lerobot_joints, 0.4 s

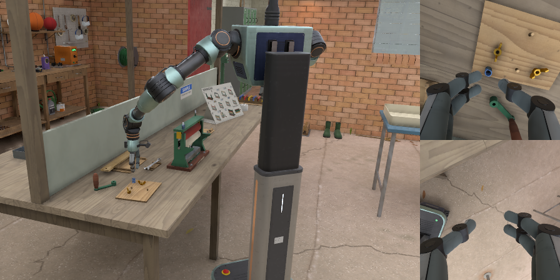R joints 39 4 71 -10 -102 56, 632 -320 322, 13 -22 -97, 47 -84 26, 42, tips 0 -30 145, 12 29 146, -12 28 146. L joints -29 56 77 63 -54 -34, 247 589 92, 1 0 -100, -93 36 0, 25, tips 0 21 146, 12 -20 147, -12 -20 147. Torso joints 942. Base. Camera -1497 851 800, 89 -33 -31, -34 -94 3
{"right_j1.pos": 39.4, "right_j2.pos": 3.9, "right_j3.pos": 71.3, "right_j4.pos": -9.8, "right_j5.pos": -102.5, "right_j6.pos": 55.6, "right_grip.pos": 33, "right_thumb_x.pos": 0.0, "right_thumb_y.pos": -30.1, "right_thumb_z.pos": 145.2, "right_index_x.pos": 11.5, "right_index_y.pos": 29.1, "right_index_z.pos": 146.1, "right_middle_x.pos": -11.5, "right_middle_y.pos": 28.5, "right_middle_z.pos": 146.3, "left_j1.pos": -28.8, "left_j2.pos": 56.2, "left_j3.pos": 76.8, "left_j4.pos": 63.4, "left_j5.pos": -54.2, "left_j6.pos": -34.5, "left_grip.pos": 19, "left_thumb_x.pos": 0.0, "left_thumb_y.pos": 21.2, "left_thumb_z.pos": 145.7, "left_index_x.pos": 11.5, "left_index_y.pos": -20.4, "left_index_z.pos": 146.9, "left_middle_x.pos": -11.5, "left_middle_y.pos": -20.5, "left_middle_z.pos": 146.9, "t1.pos": 942.4, "forward.pos": 0.0, "left.pos": 0.0, "turn_left.pos": 0.0}

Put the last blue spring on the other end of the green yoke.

{"right_j1.pos": 39.6, "right_j2.pos": 3.9, "right_j3.pos": 71.0, "right_j4.pos": -9.8, "right_j5.pos": -102.3, "right_j6.pos": 55.6, "right_grip.pos": 33, "right_thumb_x.pos": 0.0, "right_thumb_y.pos": -30.4, "right_thumb_z.pos": 145.3, "right_index_x.pos": 11.5, "right_index_y.pos": 29.5, "right_index_z.pos": 146.2, "right_middle_x.pos": -11.5, "right_middle_y.pos": 28.7, "right_middle_z.pos": 146.1, "left_j1.pos": -21.9, "left_j2.pos": 50.1, "left_j3.pos": 69.1, "left_j4.pos": 59.1, "left_j5.pos": -56.0, "left_j6.pos": -42.7, "left_grip.pos": 19, "left_thumb_x.pos": 0.0, "left_thumb_y.pos": 21.2, "left_thumb_z.pos": 145.6, "left_index_x.pos": 11.5, "left_index_y.pos": -20.9, "left_index_z.pos": 146.9, "left_middle_x.pos": -11.5, "left_middle_y.pos": -20.6, "left_middle_z.pos": 146.9, "t1.pos": 942.3, "forward.pos": 0.4, "left.pos": 0.0, "turn_left.pos": 0.0}
